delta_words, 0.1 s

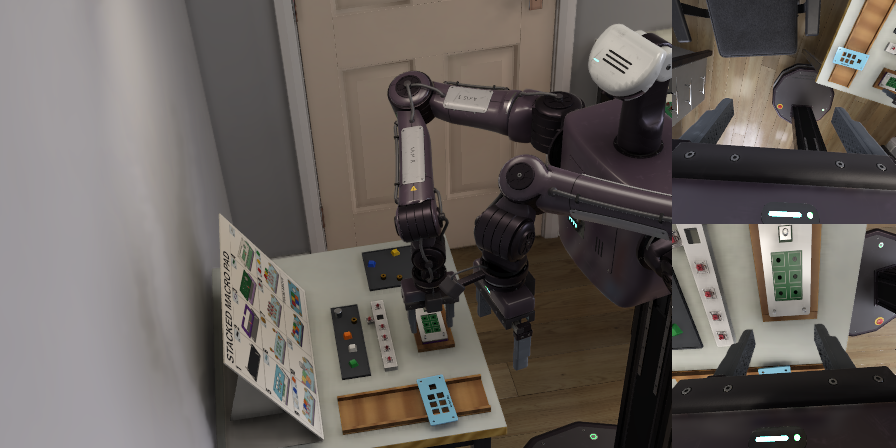R 65 1454 1368, 0 100 0, 99 0 14, 66. L 155 1089 992, 0 100 0, -33 0 94, 110. Base. Camera 1532, -6 65 76, 100 9 0

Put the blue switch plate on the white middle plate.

R left 2 near 64 ccw 1 L left 1 down 1 near 2 tipaway 0 B500500500
